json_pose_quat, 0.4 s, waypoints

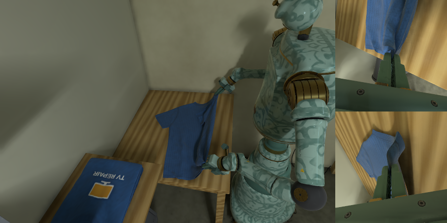R 360 -367 123, 67 17 -73, -73 -4 -68, 4. L 366 264 122, 66 -26 -71, -73 -1 -68, 3. Base. Camera 285 889 1042, 27 -72 -64, -96 -25 -12
{"right": {"position": [0.360, -0.367, 0.123], "rotation": [0.308, -0.691, 0.622, -0.205], "gripper": 0.004}, "left": {"position": [0.366, 0.264, 0.122], "rotation": [0.169, -0.621, 0.683, -0.344], "gripper": 0.003}, "base": [0.000, 0.000, 0.000]}

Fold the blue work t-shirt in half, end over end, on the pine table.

{"right": {"position": [0.324, -0.367, 0.087], "rotation": [0.291, -0.696, 0.630, -0.186], "gripper": 0.005}, "left": {"position": [0.329, 0.264, 0.086], "rotation": [0.152, -0.631, 0.689, -0.323], "gripper": 0.005}}
